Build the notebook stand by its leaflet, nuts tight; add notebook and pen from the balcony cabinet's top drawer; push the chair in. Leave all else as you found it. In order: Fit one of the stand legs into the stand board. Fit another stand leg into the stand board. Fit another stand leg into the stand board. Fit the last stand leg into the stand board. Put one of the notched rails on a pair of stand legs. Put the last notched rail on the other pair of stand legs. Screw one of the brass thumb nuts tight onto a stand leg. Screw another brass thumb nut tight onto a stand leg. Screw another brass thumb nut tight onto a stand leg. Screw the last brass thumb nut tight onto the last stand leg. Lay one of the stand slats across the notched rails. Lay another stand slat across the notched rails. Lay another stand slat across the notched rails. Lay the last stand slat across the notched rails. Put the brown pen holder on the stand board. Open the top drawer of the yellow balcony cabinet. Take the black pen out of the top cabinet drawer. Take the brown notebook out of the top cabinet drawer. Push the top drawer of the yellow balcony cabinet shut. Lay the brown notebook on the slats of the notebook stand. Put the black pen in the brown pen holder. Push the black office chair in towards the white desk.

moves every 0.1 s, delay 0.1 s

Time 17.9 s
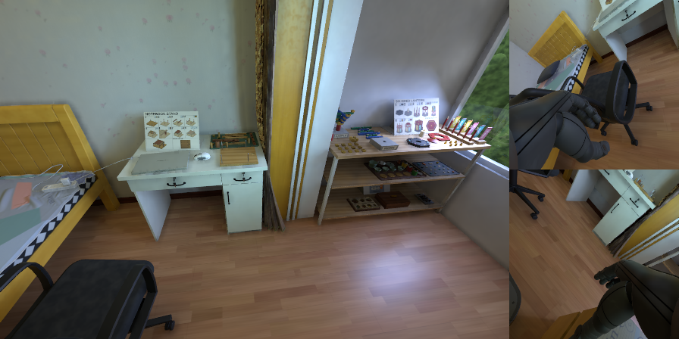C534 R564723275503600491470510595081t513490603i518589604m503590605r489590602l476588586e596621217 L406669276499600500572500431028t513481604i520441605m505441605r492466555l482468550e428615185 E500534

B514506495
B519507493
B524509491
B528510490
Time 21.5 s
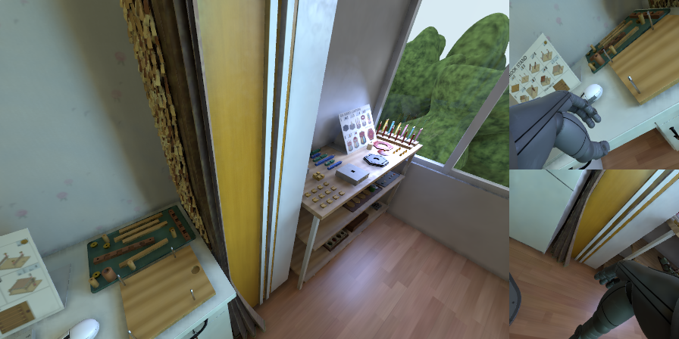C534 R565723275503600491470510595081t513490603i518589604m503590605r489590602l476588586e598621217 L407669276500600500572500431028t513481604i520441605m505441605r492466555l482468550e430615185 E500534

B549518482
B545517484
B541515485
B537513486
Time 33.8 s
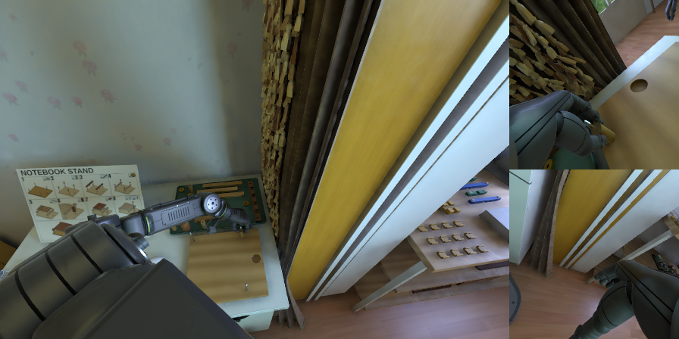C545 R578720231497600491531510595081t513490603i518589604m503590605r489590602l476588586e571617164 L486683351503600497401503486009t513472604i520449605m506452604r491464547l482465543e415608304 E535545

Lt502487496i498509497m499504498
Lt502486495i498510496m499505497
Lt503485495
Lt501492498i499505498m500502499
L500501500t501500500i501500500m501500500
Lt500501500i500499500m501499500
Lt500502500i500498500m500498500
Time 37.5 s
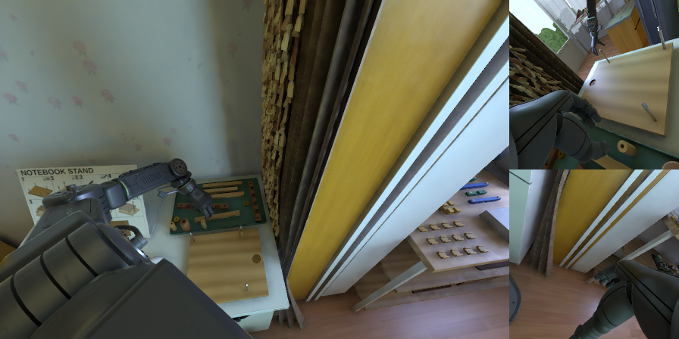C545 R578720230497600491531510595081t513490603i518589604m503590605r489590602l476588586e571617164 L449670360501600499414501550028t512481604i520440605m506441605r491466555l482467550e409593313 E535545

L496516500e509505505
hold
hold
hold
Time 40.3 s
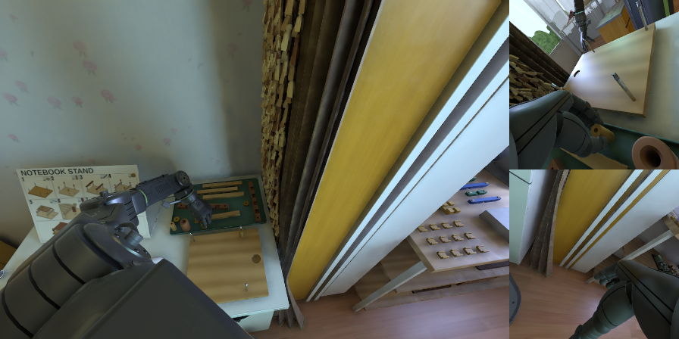C545 R578720230497600491531510595081t513490603i518589604m503590605r489590602l476588586e571618164 L447686361500600500415500553012t513475605i520449606m506451606r491466555l482467550e419602315 E535545

Lt501484495i499503498m499504497r500500498l501500498
Lt502482494i499507498m499507497
Li499508497r500500498l501500498
Lt501485495i498509497m500508496r500500498l501500498
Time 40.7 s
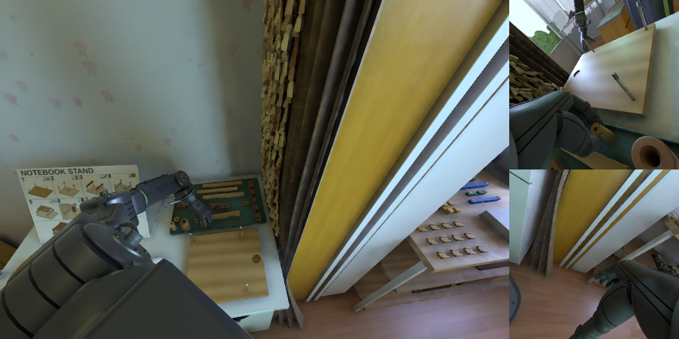C545 R578720230497600491531510595081t513490603i518589604m503590605r489590602l476588586e571618164 L447686361499600500415500553010t513472604i520448605m505451605r492466554l482467549e420602315 E535545

Lt500491497i499507497m500506497r500500498
Li499506498r500500498l500500498
Lr500500498l500500498
Lr500500498
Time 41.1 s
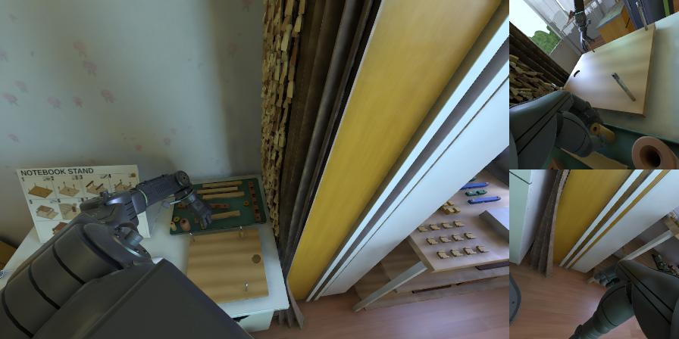C545 R578720230497600491531510595081t513490603i518589604m503590605r489590602l476588586e571618164 L447686361500600500415500553009t513472604i520449605m505452605r492466551l483467547e420602315 E535545

hold
L500497499r500500498l500499498
L500486499
L500473499e480478501
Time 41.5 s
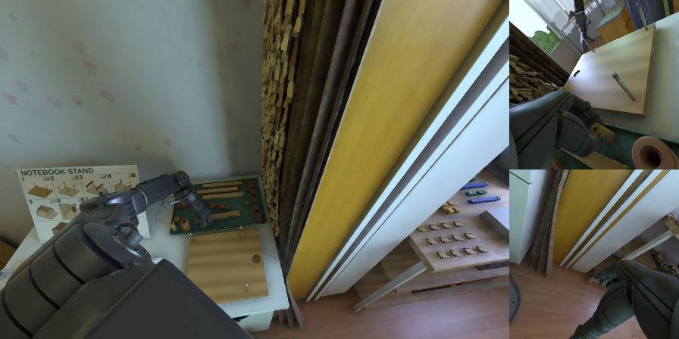C545 R578720230497600491531510595081t513490603i518589604m503590605r489590602l476588586e571618164 L447686361500600500415500553010t513472604i520449605m505452605r492466549l482467544e419602315 E535545

L500461499e473468502
L499454498500500499500t499489497i498506498r500499499l500499499
L499449497t500487496i498507498m500506497
L497450492500501499500t500486495i498508497m500507497
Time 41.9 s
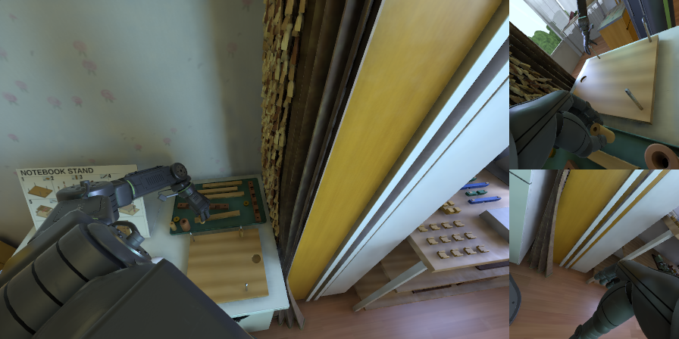C545 R578720231497600491531510595081t513490603i518589604m503590605r489590602l476588586e571617164 L447674361499600501415499553010t513472604i520449605m505452605r492466548l482466543e412594316 E535545

L491461476500504500500t500485495r500499499
L485476459499506500500i499509497
L482490452499507500500
L484499455499507500500
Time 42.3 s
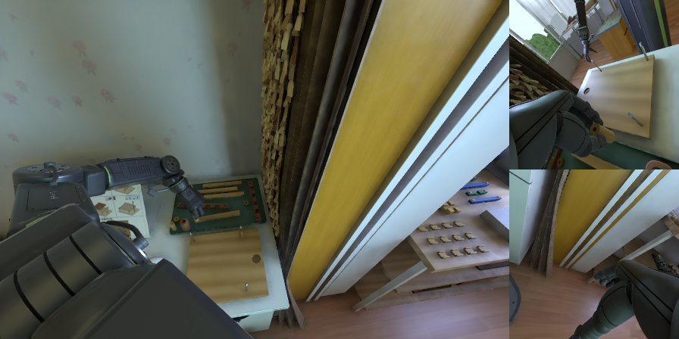C545 R578720230497600491531510595081t513490603i518589604m503590605r489590602l476588586e571617164 L444663354499600501417499556009t512472604i520449605m505451605r492464547l482465543e403579314 E535545

L489501469
hold
L498500492
Lt501490497i498505498m500506497r499499500
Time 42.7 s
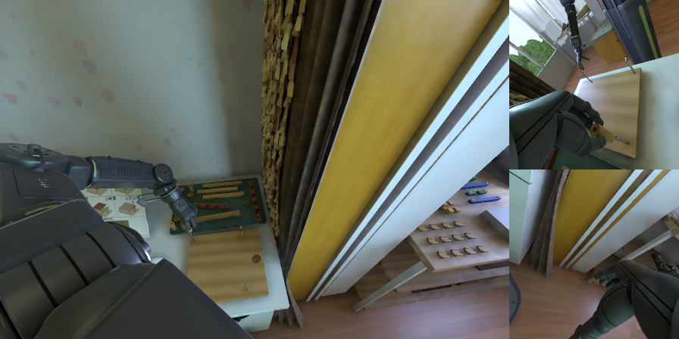C545 R578720231497600491531510595081t513490603i518589604m503590605r489590602l476588586e571617164 L441663344499600501420499560009t512472604i520450605m505451605r492464547l482465543e400568314 E535545

L500500498499500500500
hold
Li499506498m500505498
hold
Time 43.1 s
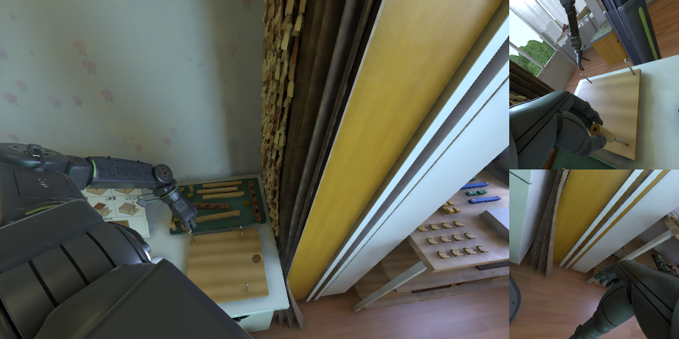C545 R578720231497600491531510595081t513490603i518589604m503590605r489590602l476588586e571617164 L441663344499600500420500560010t512472604i520449605m505452605r491464547l482465543e400568314 E535545

hold
L500502499500500498500
L501505499500500497500
L501509499
L501512499
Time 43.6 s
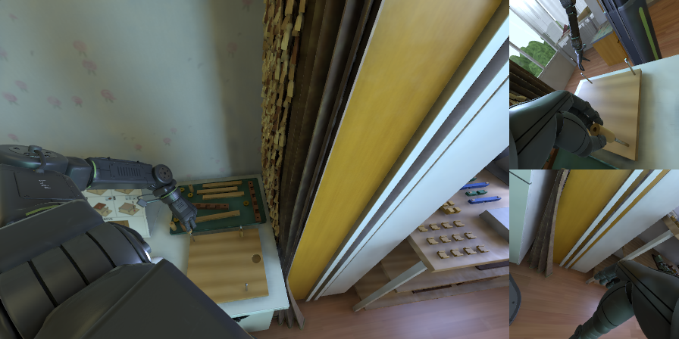C545 R578720231497600491531510595081t513490603i518589604m503590605r489590602l476588586e571617164 L441664344501600500420501560010t512472604i520449605m505451605r491464547l482465543e400569314 E535545

L500518499
L500523500
L500529500
L500531499
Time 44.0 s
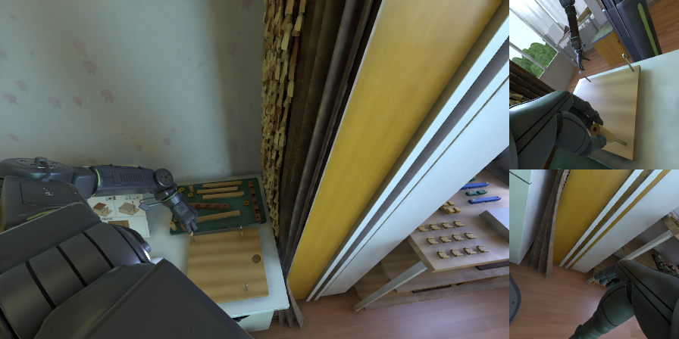C545 R578720231497600491531510595081t513490603i518589604m503590605r489590602l476588586e571617164 L441669344502600500420502560010t512472604i520449605m505451605r491464547l482465543e400576312 E535545

L501531499
L501529499
L501524499
L500517499t500489497i498508498m500507497
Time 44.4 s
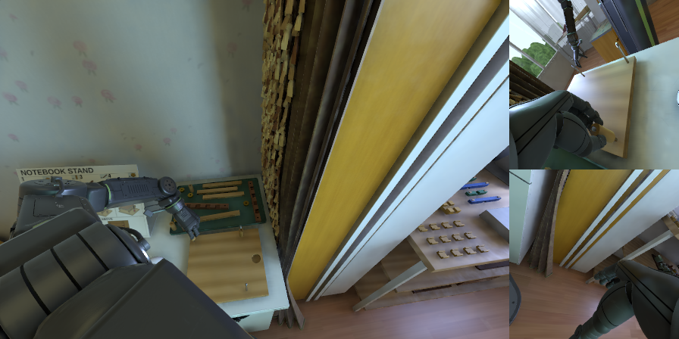C545 R578720231497600491531510595081t513490603i518589604m503590605r489590602l476588586e571617164 L441679344502600499420502560010t512472604i520449605m505451605r491464547l482465543e403587310 E535545

L500509499t500490497i498507498m500506497
L500504499
Lt500489497
Lt500487496i499508498
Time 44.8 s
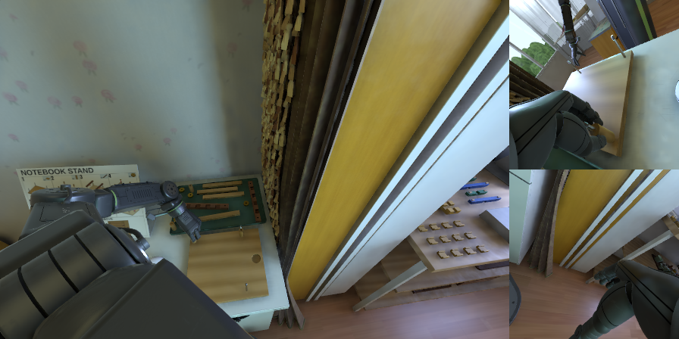C545 R578720231497600491531510595081t513490603i518589604m503590605r489590602l476588586e571617164 L441683344502600500420502560010t512473604i519449605m505452605r491464547l482465543e405591310 E535545

Lt500485495i499508497m500507497
hold
Lt500488496i499506498m500505498
Lt500496499i500502500m500502499
Lt500501500i500499500m500499500
Lt500502500i500499500m500499500
Lt500502500i499498500m500498500
Lt500502500i499498500m500498500
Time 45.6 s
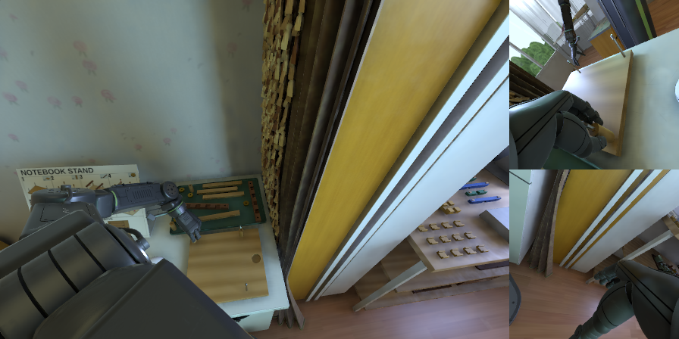C545 R578720231497600491531510595081t513490603i518589604m503590605r489590602l476588586e571617164 L441683344502600500420502560012t512474604i520448605m505450605r491464547l482465543e405591310 E535545

Lt500505500i500494500m500492500r500501501l500500501
Lt501506500i500493500m500489500r500500503l501502502
Li500495500m500492500r500501504l500502504
Li500498500m501497500r501503504l500501503
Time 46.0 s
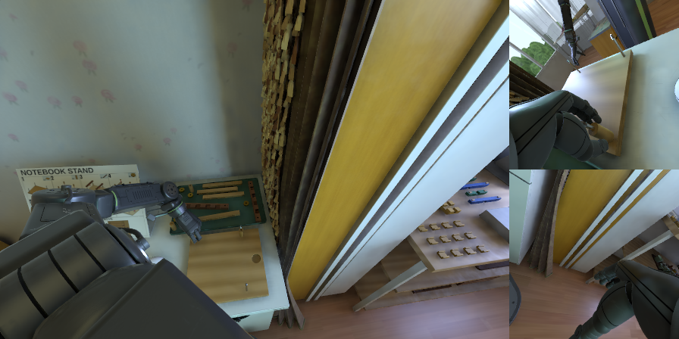C545 R578720231497600491531510595081t513490603i518589604m503590605r489590602l476588586e571617164 L441683344502600500420502560025t512479604i520441605m505441605r491464549l482466544e405591310 E535545

Lr500502504l500500502
Lr500501504l501500501
Ll501500501
Ll500500501
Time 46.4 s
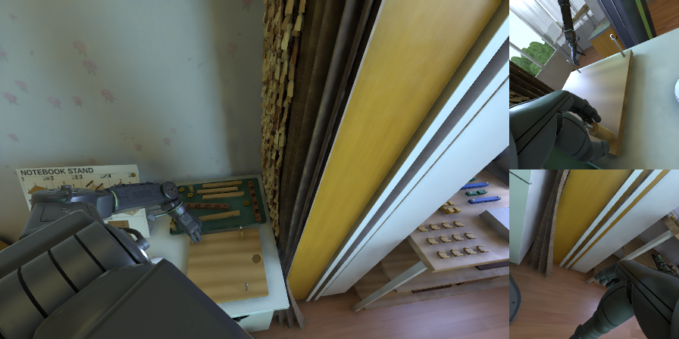C545 R578720231497600491531510595081t513490603i518589604m503590605r489590602l476588586e571617164 L441683344502600500420502560028t513481604i520441605m506440605r492467554l482467547e405591310 E535545

Lr500500501l500500501
Ll500500501
Ll500500501
Ll500500501
R500495499e500495500 L500495499l500500501e500495500
R500488499e500487500 L500487499l501500501e500487500
R500478499e500478499 L500477499e500478500
R500470499e501471498 L500469499e498470500
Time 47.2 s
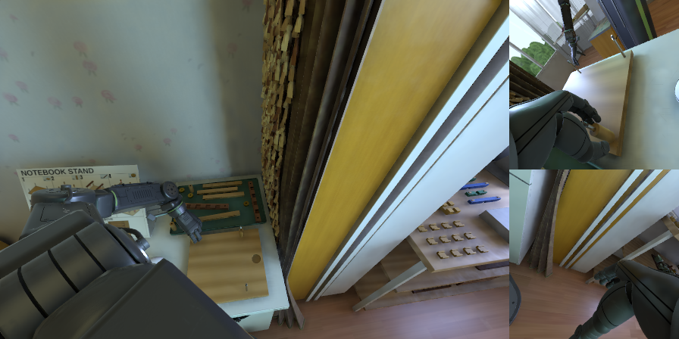C545 R578720230497600491531510595081t513490603i518589604m503590605r489590602l476588586e571617164 L441683344502600500420502560028t513481604i520441605m506440605r492466555l482467549e405591310 E535545

R500466499e502469497 L501466499e498467500
R500467500e502469498 L501467499e498468500
R500470500e501471499 L501469499e499470500
R500472500e500472500 L500471499e500472500
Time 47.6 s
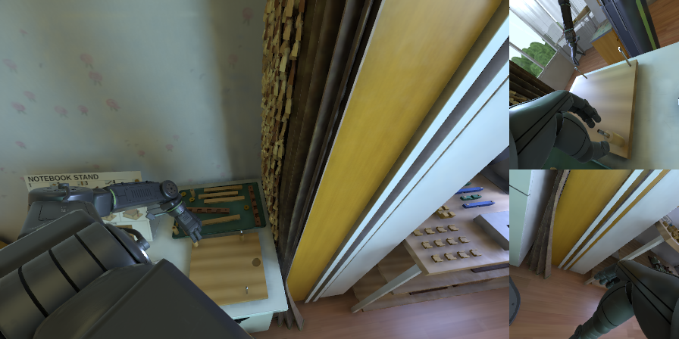C545 R578718231497600491531510595081t513490603i518589604m503590605r489590602l476588586e571617163 L441682344502600500420502560028t513481604i520441605m506440605r492466555l482467549e404589310 E535545

R501475499e499474502 L500475499e502475500
R501482499e497479504 L500482499e504481499
L500490499
hold
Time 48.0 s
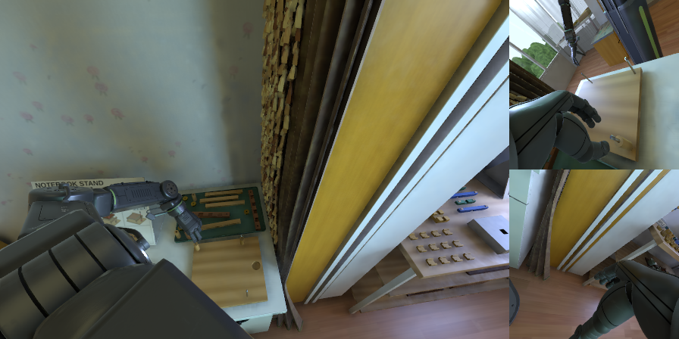C545 R578719231497600491531510595081t513490603i518589604m503590605r489590602l476588586e571617164 L441683344502600500420502560028t513481604i520441605m506440605r492466555l482467549e405590310 E535545

hold
R500499500
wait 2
L493499504500487500500
L486500508500474500500
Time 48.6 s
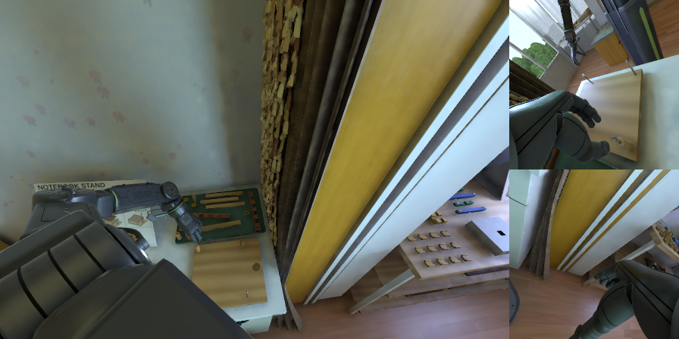C545 R578720231497600491531510595081t513490603i518589604m503590605r489590602l476588586e571618164 L441684344502600500420502560028t513481604i520441605m506440605r492466555l482467549e405591310 E535545

L479502512500463501500
L476502513500459501500
L475503514500458501500
L475503514500458500500
